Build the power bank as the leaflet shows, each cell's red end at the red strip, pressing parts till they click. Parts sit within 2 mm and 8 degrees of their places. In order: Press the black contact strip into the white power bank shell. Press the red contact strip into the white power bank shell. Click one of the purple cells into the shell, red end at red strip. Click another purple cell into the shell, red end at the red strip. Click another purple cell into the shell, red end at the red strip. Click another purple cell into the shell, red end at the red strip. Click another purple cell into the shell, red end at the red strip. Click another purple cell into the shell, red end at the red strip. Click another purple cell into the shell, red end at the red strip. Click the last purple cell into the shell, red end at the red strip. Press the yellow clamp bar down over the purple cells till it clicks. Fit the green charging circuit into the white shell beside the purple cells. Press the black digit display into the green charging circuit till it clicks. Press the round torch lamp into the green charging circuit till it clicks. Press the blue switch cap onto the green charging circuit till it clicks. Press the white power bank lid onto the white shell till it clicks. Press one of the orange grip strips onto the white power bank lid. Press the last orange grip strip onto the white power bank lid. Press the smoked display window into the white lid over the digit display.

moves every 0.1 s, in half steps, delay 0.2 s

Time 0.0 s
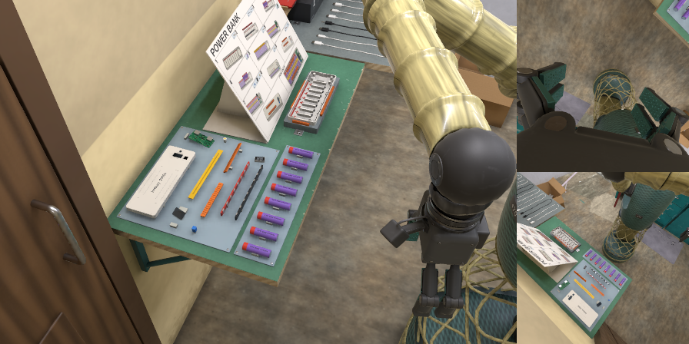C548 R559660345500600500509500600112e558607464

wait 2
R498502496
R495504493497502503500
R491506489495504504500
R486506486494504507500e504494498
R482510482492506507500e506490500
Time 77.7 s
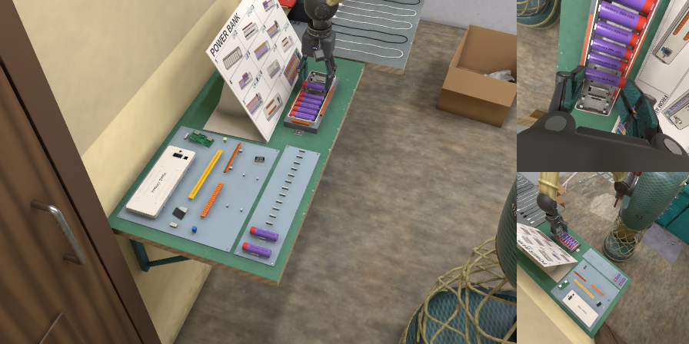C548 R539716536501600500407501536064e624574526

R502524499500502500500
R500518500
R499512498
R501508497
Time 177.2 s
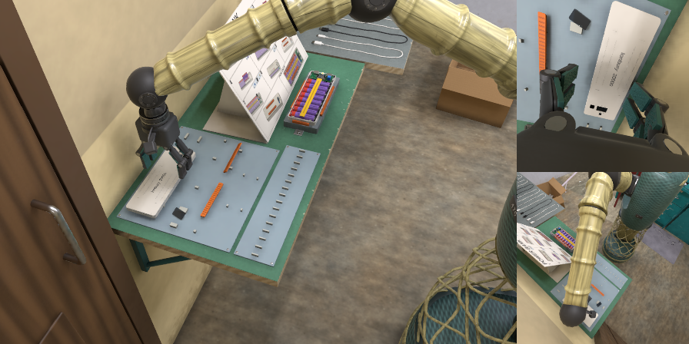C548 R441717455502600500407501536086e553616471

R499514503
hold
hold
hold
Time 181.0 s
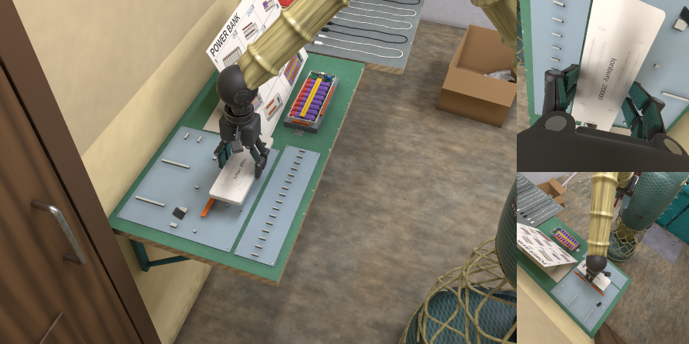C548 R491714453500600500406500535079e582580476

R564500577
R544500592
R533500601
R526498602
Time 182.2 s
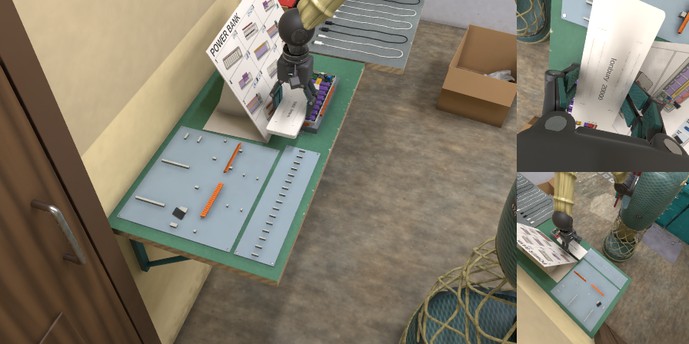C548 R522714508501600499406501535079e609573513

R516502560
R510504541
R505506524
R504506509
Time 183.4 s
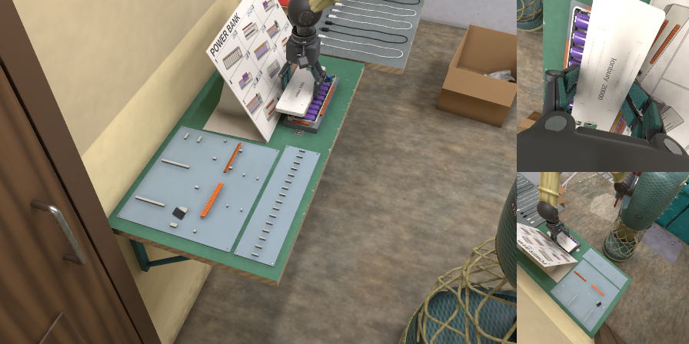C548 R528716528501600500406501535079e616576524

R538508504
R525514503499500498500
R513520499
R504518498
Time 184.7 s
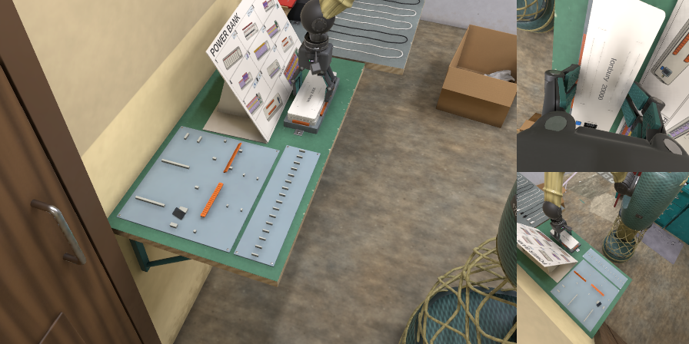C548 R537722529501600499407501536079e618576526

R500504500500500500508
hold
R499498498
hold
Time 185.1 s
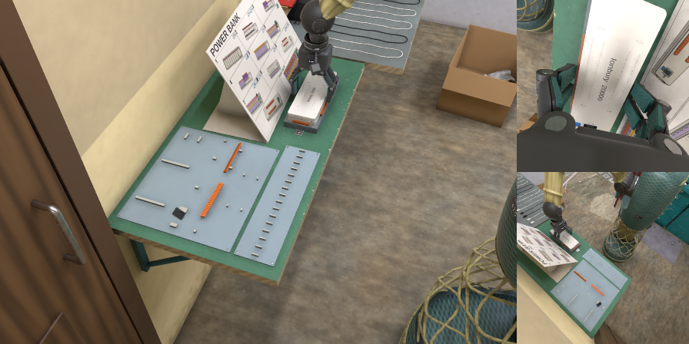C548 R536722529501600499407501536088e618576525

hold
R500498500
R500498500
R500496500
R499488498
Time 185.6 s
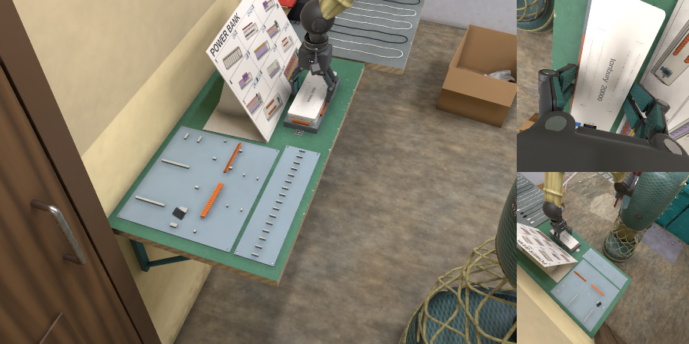C548 R536722529501600499407501536087e618576525

R498478496
R491472484
R483472468500500500460
R467482445500500500460
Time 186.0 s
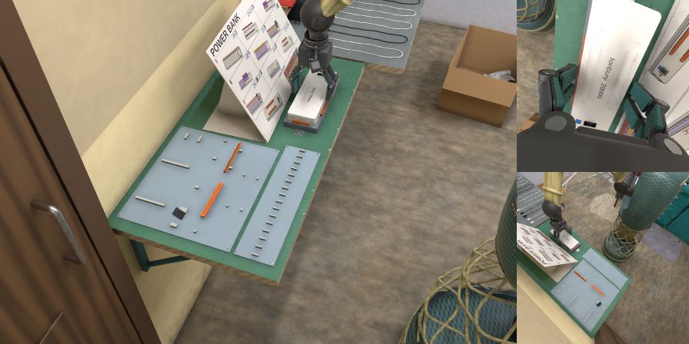C548 R536720529501600499407501536087e619575525

R455492428500500500460
R448498415500500500470
R444498411
R443498409500500500500
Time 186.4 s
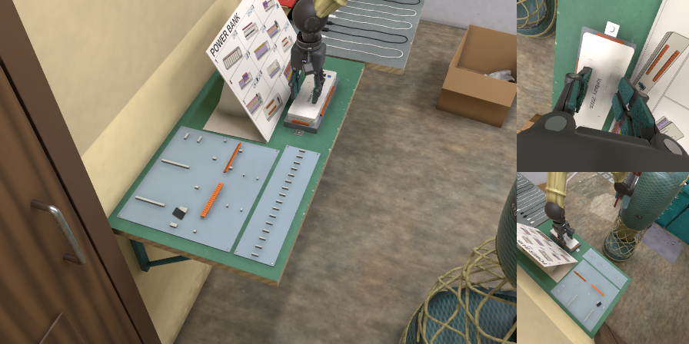C548 R529715518501600499407501536047e615573518

R444500411
R445500408
R445500408
R443500409
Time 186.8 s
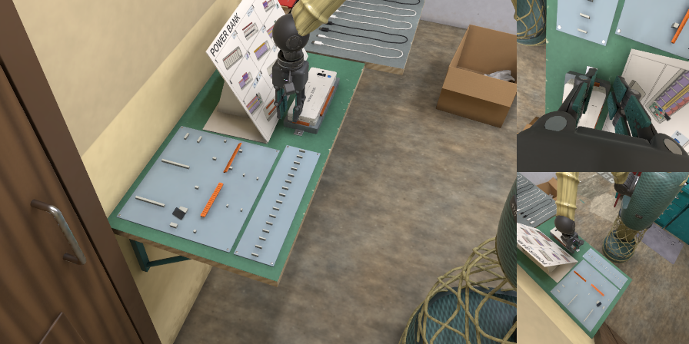C548 R517715499501600500407501536030e603574506

R440500412
R437500415
R435500416
R434498417
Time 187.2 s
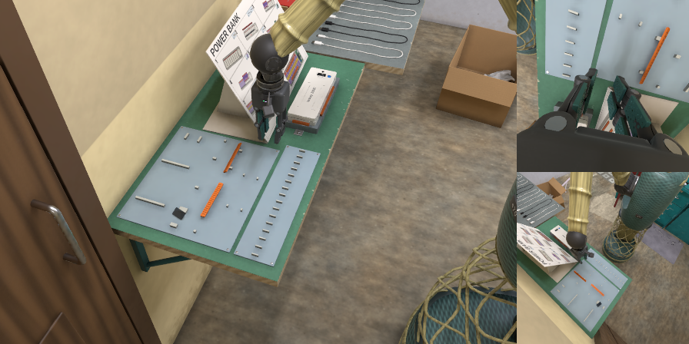C548 R504715479501600500407501536030e592577493

R433500420
R431500420
R430500423
R433502426
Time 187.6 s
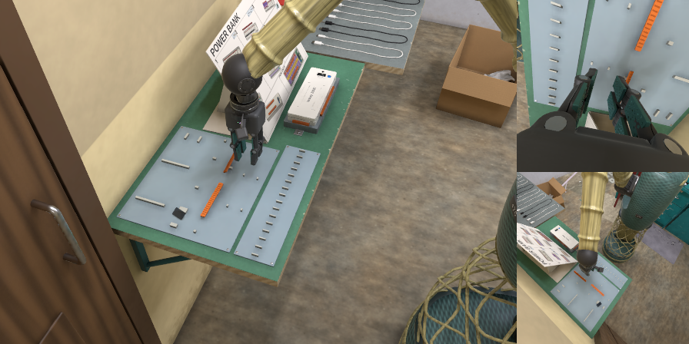C548 R489715462501600500407501536030e581582481

R440506432
R449512443
R460518456501500502500
R477522475
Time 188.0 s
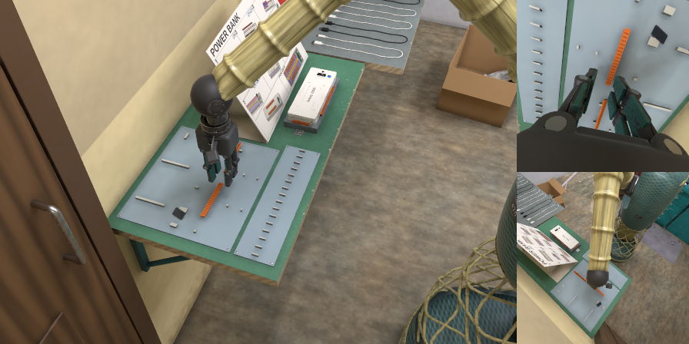C548 R475716446502600500407502536030e571591470

R492522490
R500514500
hold
hold
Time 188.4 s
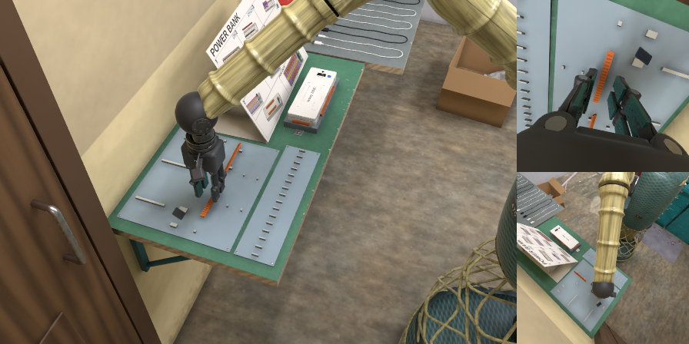C548 R469720439501600501407501536030e565597465

hold
R500482500500500500514
R501464502
R507446508
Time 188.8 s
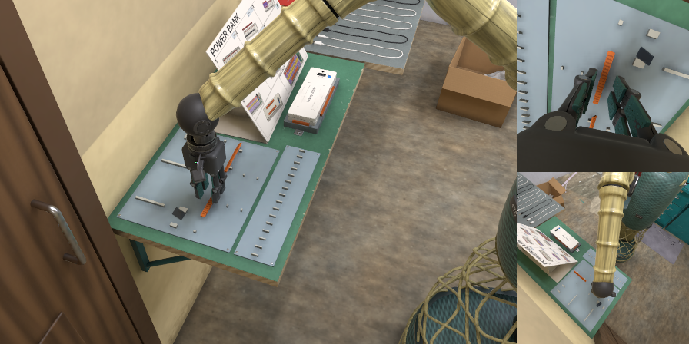C548 R469721439501600500407501536030e565597465

R518438517
R534446542
R551458566
R562478578
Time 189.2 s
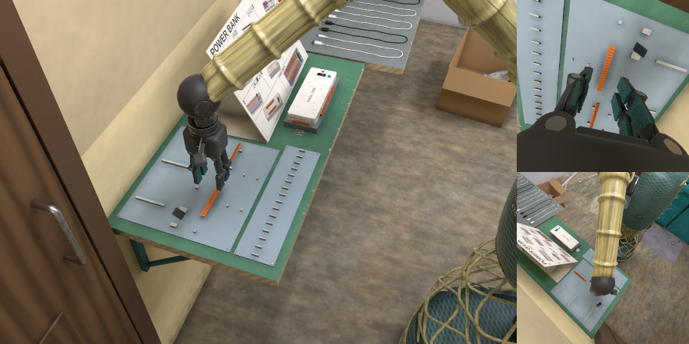C548 R471709442501600500407500536044e570591467

R566492581
R564500582
R564500582
R562500583
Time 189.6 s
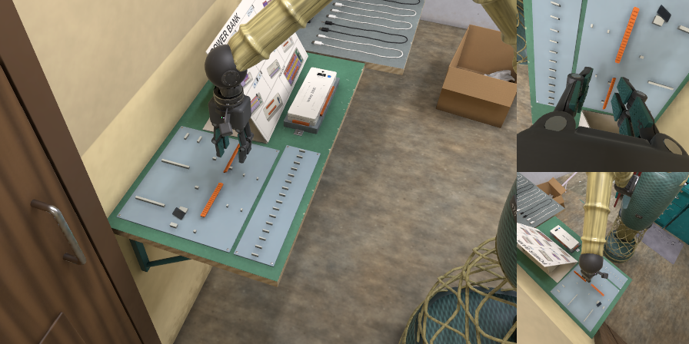C548 R485705459500600500407500536044e581581479

R563498585
R563498585
R560498583
R558500584
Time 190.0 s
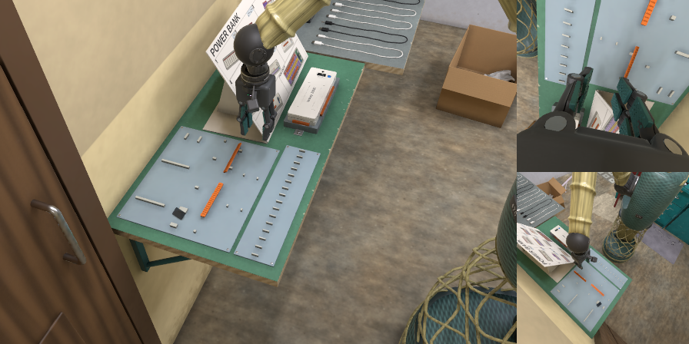C548 R499705477500600500407501536044e592575491

R561500585
R561500585
R561498585
R560498583
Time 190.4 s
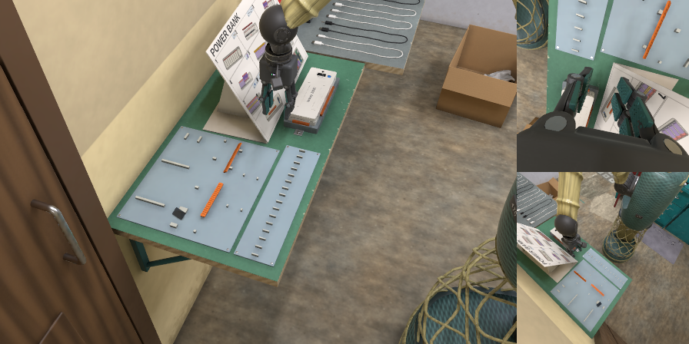C548 R513705496501600499407501536044e604572504

R560500583
R557500581
R553498576
R545500564
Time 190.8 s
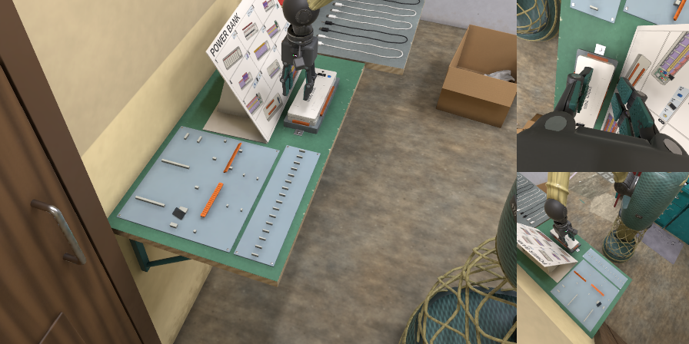C548 R526705514501600499407501536044e617570515

R536502550
R523506534
R514510518
R506506508
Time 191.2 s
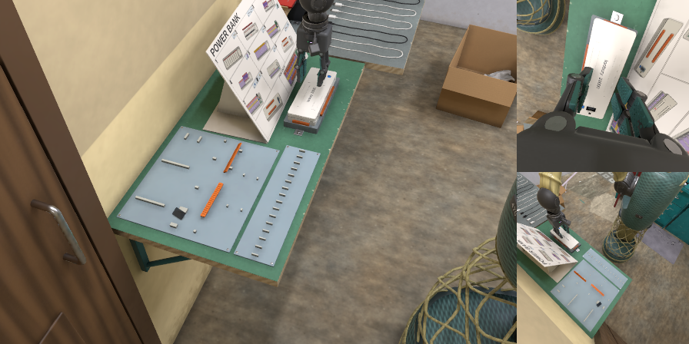C548 R535706527501600499407501536044e627571523

hold
hold
hold
R502518499500500500480
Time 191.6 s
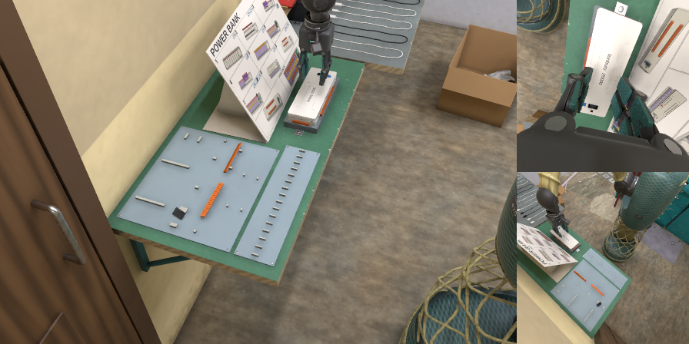C548 R536707529501600500407501536044e627571524

R502538499
R500546500
R499540498
R501522497
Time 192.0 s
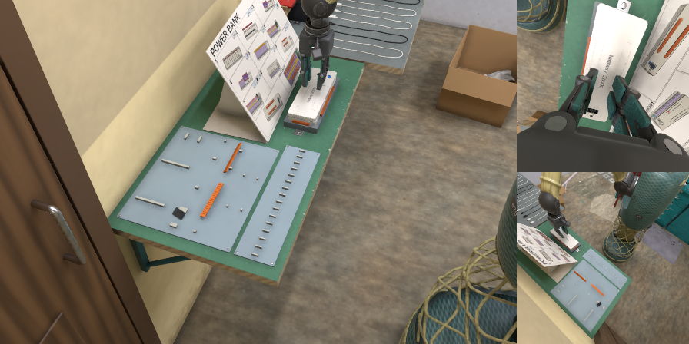C548 R537712529501600500407501536023e625572525

R502506499
R500504500
R499508498
R499514498
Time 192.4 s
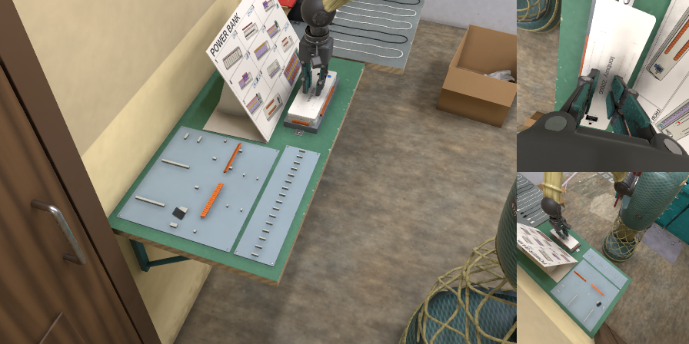C548 R537717529501600500407501536024e622574525

R500514500
R502516499
R500522500
R500522500
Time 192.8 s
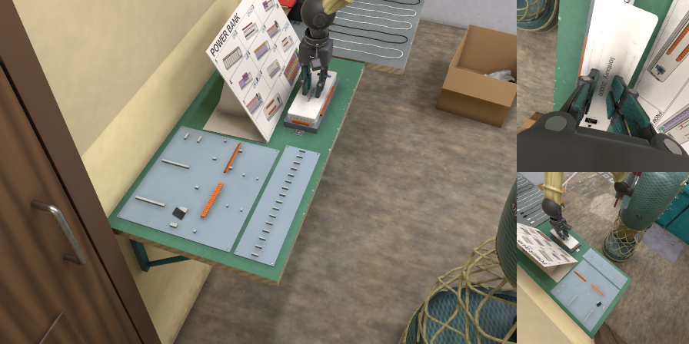C548 R537718529501600500407501536024e620575525

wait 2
R500512500
R500504500
R500498500
R500492500
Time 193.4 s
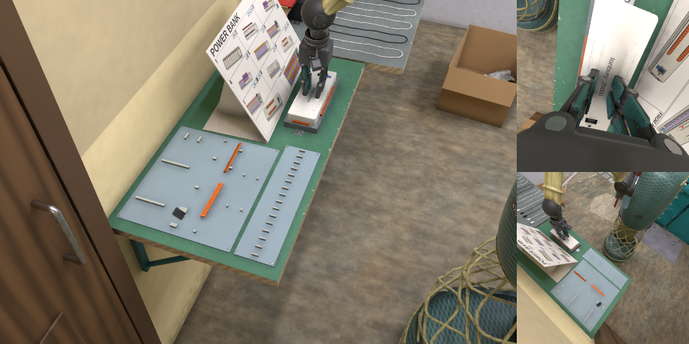C548 R537719529501600500407501536024e620575525

R500486500
R498482496
R490482480
R478484462500500500506
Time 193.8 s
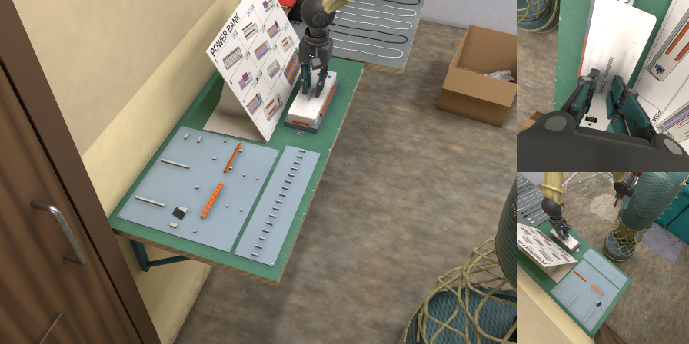C548 R537717529501600500407501536024e621574525

R463488442e470498475
R454494426
R448500415
R446500410
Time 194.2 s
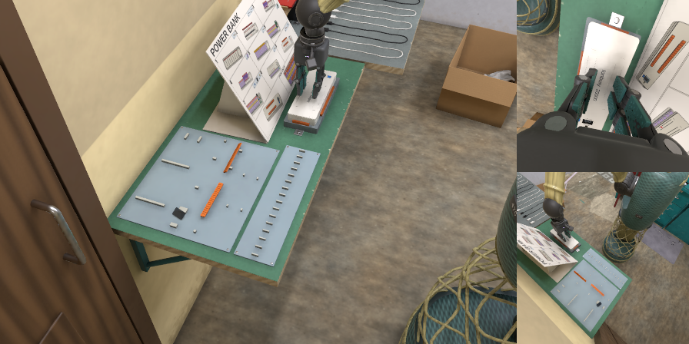C548 R532714521501600500407501536030e619573521

R445500408
R444500411
R444500411
R444500411
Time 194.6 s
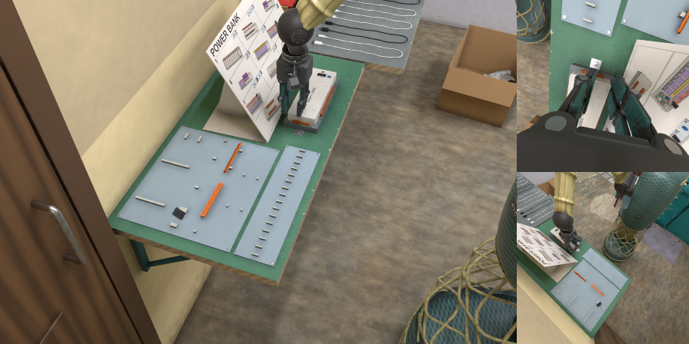C548 R520714503501600500407501536030e606573510

R444500411
R442500411
R438500413
R435500414
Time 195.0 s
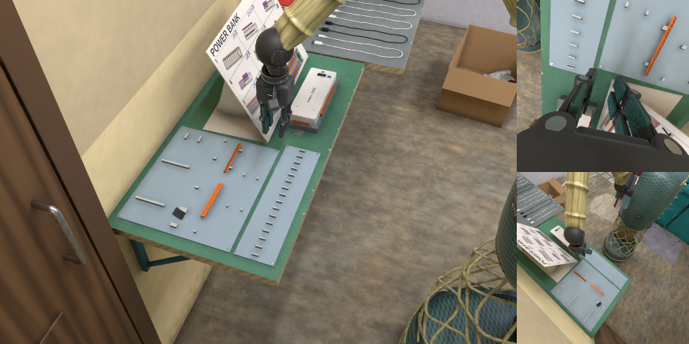C548 R507714483501600500407501536030e595575497

R433500420500498500500
R431500420
R431500420
R431500422
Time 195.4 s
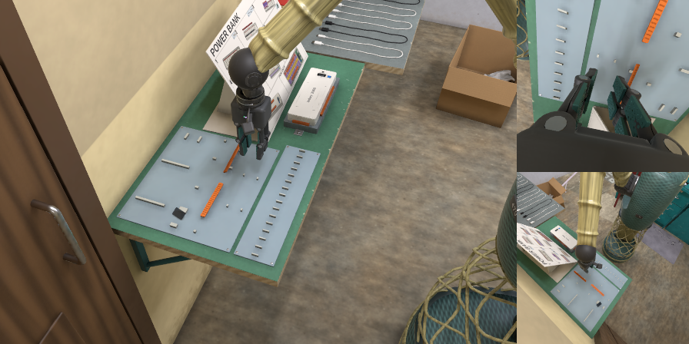C548 R493714465502600501407501536030e584581485

R433502426
R439508430
R451520444
R464526461
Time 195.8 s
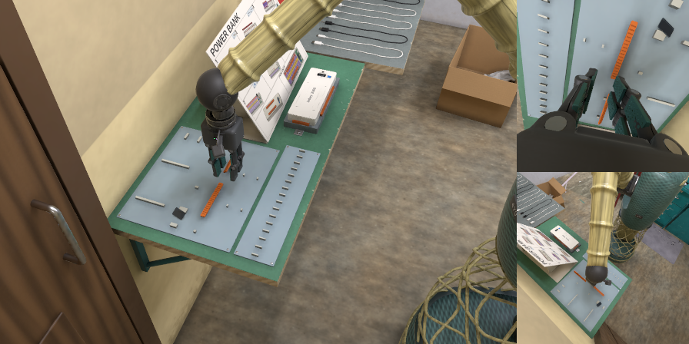C548 R477714448502600501406502535030e573589473

R481528480
R493524494
R500514500
hold
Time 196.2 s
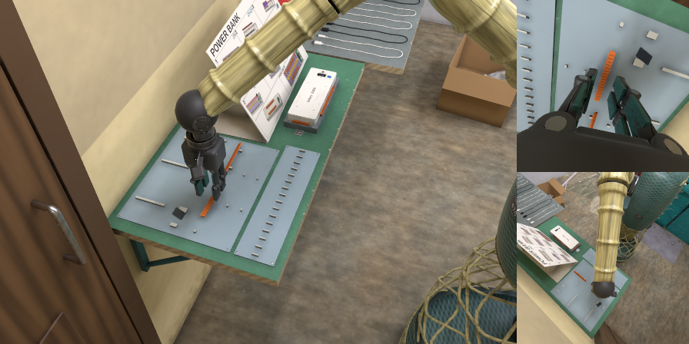C548 R469719439502600501406501535030e566596467

R502500499
hold
R502502499500500500490
R500512500
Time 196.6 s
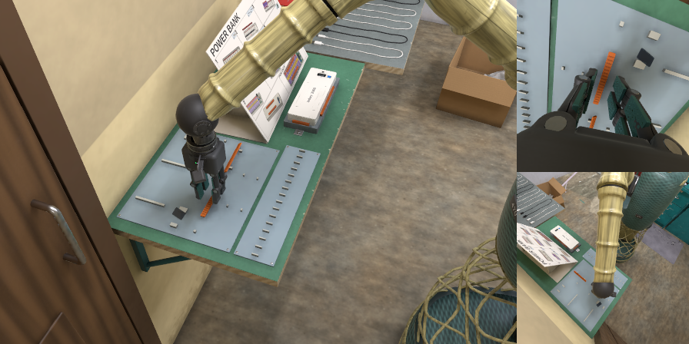C548 R469721439501600500406501535030e565597467

R501522502501502502500
R501524502
R500520500
R499514498
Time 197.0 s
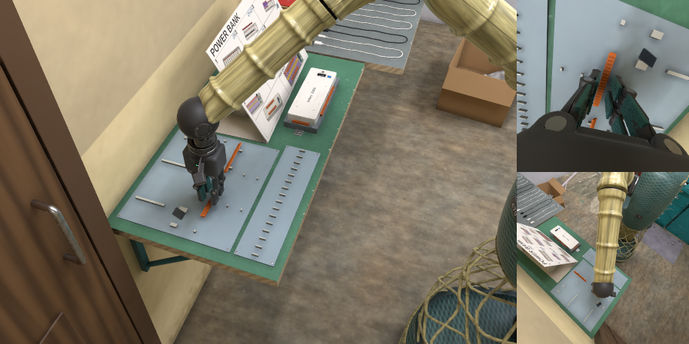C548 R469723439501600501407501536020e564598466

R500508500
R500504500
hold
R500500500500500500488
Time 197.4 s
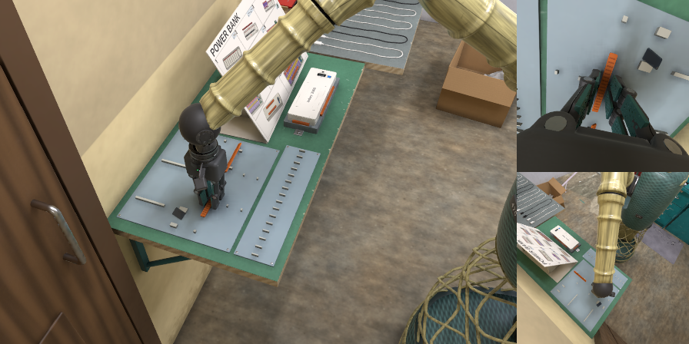C548 R469727439501600501407500536020e563599466

hold
hold
hold
hold
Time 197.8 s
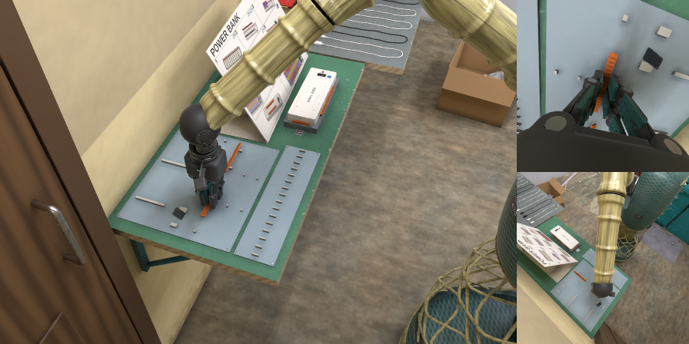C548 R469727439501600501407500536011e563600466

R500500500500500500496
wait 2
R499490498
R502478499
R503462501
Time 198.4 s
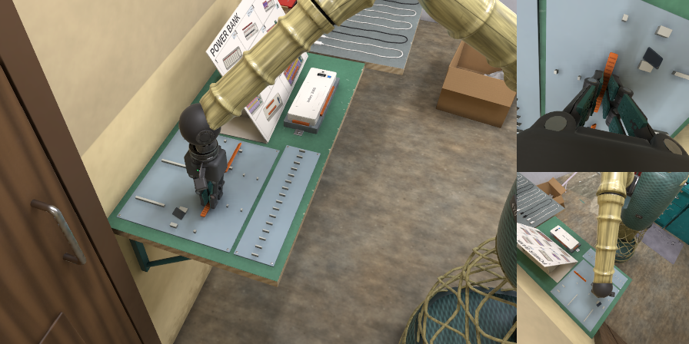C548 R469727439501600501407500536011e563600466

R507450506
R521448526
R539454549
R556470568
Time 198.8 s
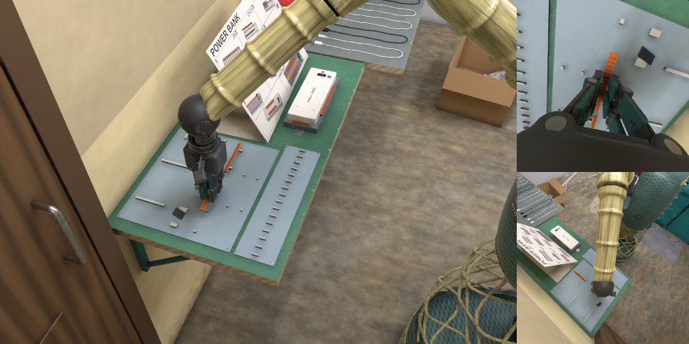C548 R470720440500600501407500536011e566596467

R562488578
R564498582499500498500
R565498579
R567500580
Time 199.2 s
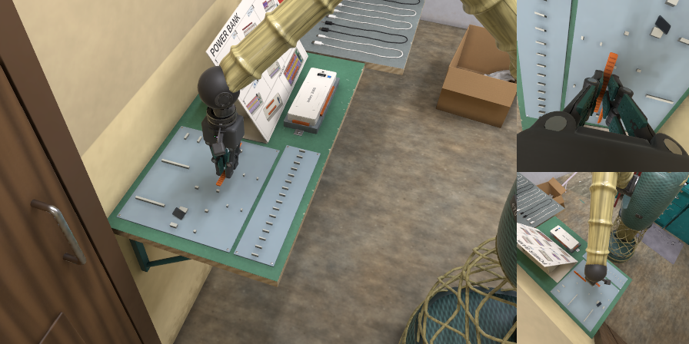C548 R481713453500600500407500536011e576586477

R565498579
R561498581
R560500583
R559500586
